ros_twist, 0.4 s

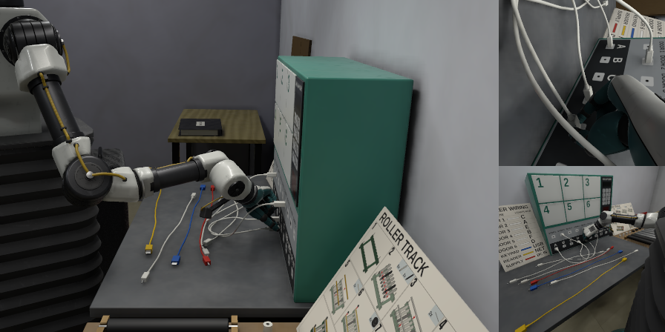R 522 -404 872, 59 -34 -73, 47 88 -4, 0, tips 16 37 124, 16 58 126, 7 45 63, -10 43 56, -22 42 51. Base. Camera -155 -1389 1386, 50 82 -28, 86 -51 2

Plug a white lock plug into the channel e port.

twist: {linear: {x: 0.013, y: -0.005, z: -0.001}, angular: {x: 0.00, y: 0.00, z: 0.00}}
gripper: {position: 0.000}
thumb: {thumb_x: 0.000, thumb_y: 0.000, thumb_z: 0.000}
index: {index_x: 0.000, index_y: 0.000, index_z: 0.000}
middle: {middle_x: 0.000, middle_y: 0.000, middle_z: 0.000}
ring: {ring_x: 0.000, ring_y: 0.000, ring_z: 0.000}
little: {little_x: 0.000, little_y: 0.000, little_z: 0.000}
cmd_vel: {linear: {x: 0.000, y: 0.000}, angular: {z: 0.000}}
